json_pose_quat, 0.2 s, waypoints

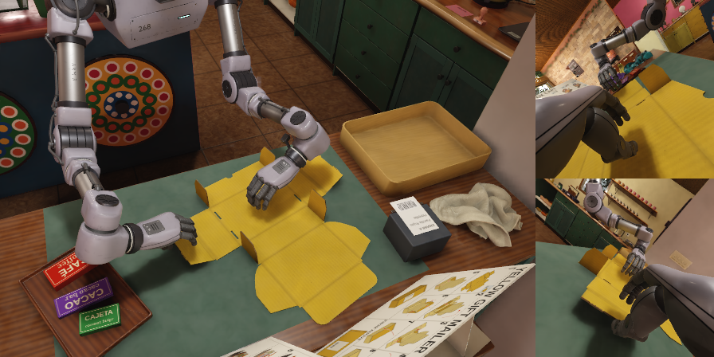R 526 -266 57, 1 37 -93, 4 93 37, 36, tips 15 21 124, 23 72 125, 5 72 125, -13 73 122, -34 73 109. L 531 -11 36, 0 -38 -93, 0 93 -38, 36, tips 15 -21 124, 23 -72 125, 5 -72 125, -13 -73 122, -34 -73 109. Base. Camera 1093 -499 888, -51 47 -72, 63 77 5
{"right": {"position": [0.526, -0.266, 0.057], "rotation": [0.004, 0.019, 0.982, 0.190], "gripper": 0.036, "thumb": [0.015, 0.021, 0.124], "index": [0.023, 0.072, 0.125], "middle": [0.005, 0.072, 0.125], "ring": [-0.013, 0.073, 0.122], "little": [-0.034, 0.073, 0.109]}, "left": {"position": [0.531, -0.011, 0.036], "rotation": [0.000, 0.001, 0.981, -0.193], "gripper": 0.036, "thumb": [0.015, -0.021, 0.124], "index": [0.023, -0.072, 0.125], "middle": [0.005, -0.072, 0.125], "ring": [-0.013, -0.073, 0.122], "little": [-0.034, -0.073, 0.109]}, "base": [0.000, 0.000, 0.000]}

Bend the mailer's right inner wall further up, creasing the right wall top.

{"right": {"position": [0.527, -0.247, 0.038], "rotation": [0.004, 0.020, 0.982, 0.190], "thumb": [0.015, 0.021, 0.125], "index": [0.023, 0.073, 0.126], "middle": [0.005, 0.072, 0.126]}, "left": {"position": [0.531, -0.010, 0.020], "gripper": 0.037, "thumb": [0.015, -0.022, 0.124]}}
